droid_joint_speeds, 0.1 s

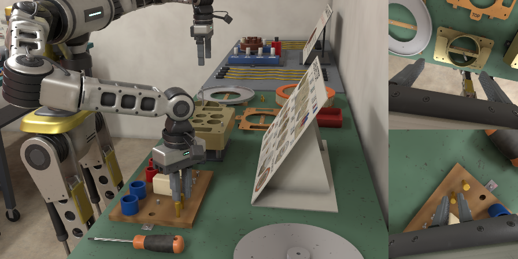R joints 64 61 -81 91 -103 76 -113, 446 -346 51, 0 0 -100, -60 -80 0, 18. L joints 109 77 -108 122 -86 88 -135, 355 323 213, 0 0 -100, 2 -100 0, 110. Torso joints 470. Base. Camera 693 -1163 529, -24 90 -36, 97 24 -4

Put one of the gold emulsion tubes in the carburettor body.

[0.00, 0.00, 0.00, 0.00, 0.00, 0.00, 0.00, 0.89, 0.00, 0.00, 0.00, 0.00, 0.00, 0.00, 0.00, 0.00, 0.000, 0.000, 0.000, 0.00]
